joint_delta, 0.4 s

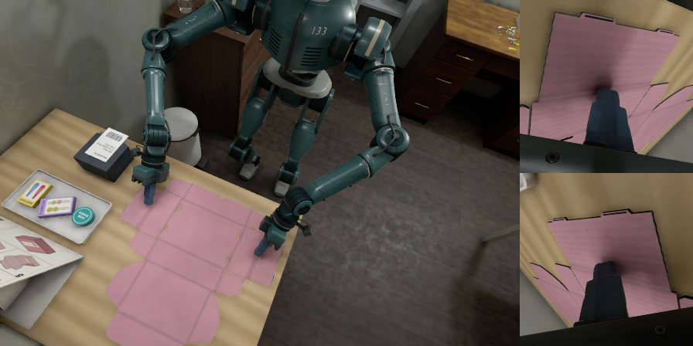R joints 75 32 -95 65 -120 36 -40, 696 -201 818, 65 16 -75, -76 8 -64, 0. L joints 77 32 -96 68 -116 39 -34, 680 177 819, 60 -18 -78, 80 17 57, 0. Torso joints 353. Base. Camera 900 180 1632, -49 -12 -86, -43 90 12

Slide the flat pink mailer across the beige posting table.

R505511498528542539480500 L505514499521550539463500 B500500500
